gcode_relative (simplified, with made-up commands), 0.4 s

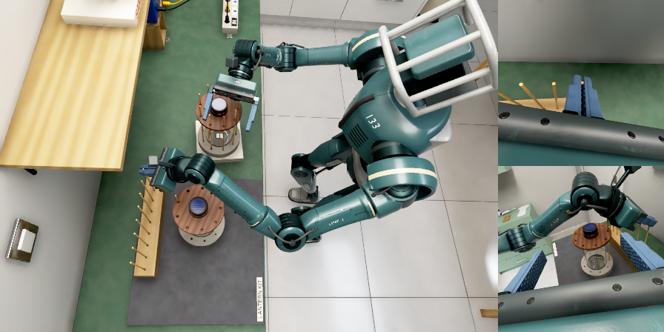R 512 72 1206, 20 94 -28, 98 -21 0, 110. L 734 191 1104, 80 -16 -58, -20 -98 -1, 3. Base. Camera 499 523 1972, -6 -39 -92, -100 -4 9

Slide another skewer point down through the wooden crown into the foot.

T2 G91 G1 X-2.1 Y0.5 Z55.7 A0.0 B0.0 C0.0 S0.0
